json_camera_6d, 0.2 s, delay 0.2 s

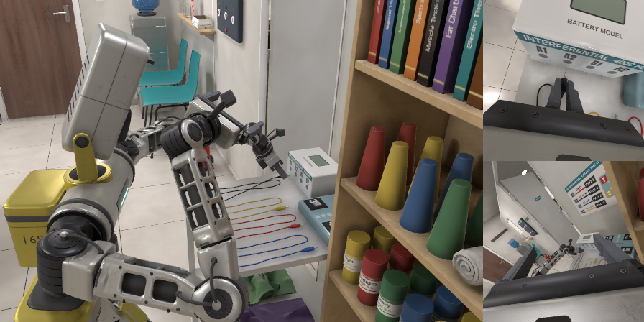R -11 -109 959, 46 -33 82, 79 58 -21, 110. L 148 47 1565, 54 66 52, 30 43 -85, 11. Base. Camera 1635, 1 -89 -45
{"right": {"position": [-0.011, -0.109, 0.959], "rotation": [0.410, -0.742, -0.531, 0.786, 0.582, -0.207], "gripper": 0.110}, "left": {"position": [0.148, 0.047, 1.565], "rotation": [0.784, -0.619, -0.033, 0.303, 0.429, -0.851], "gripper": 0.011}, "base": [0.000, 0.000, 0.000]}

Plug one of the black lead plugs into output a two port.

{"right": {"position": [-0.011, -0.109, 0.959], "rotation": [0.409, -0.742, -0.531, 0.787, 0.582, -0.207], "gripper": 0.110}, "left": {"position": [0.159, 0.044, 1.569], "rotation": [0.783, -0.621, -0.034, 0.304, 0.430, -0.850], "gripper": 0.000}, "base": [0.000, 0.000, 0.000]}
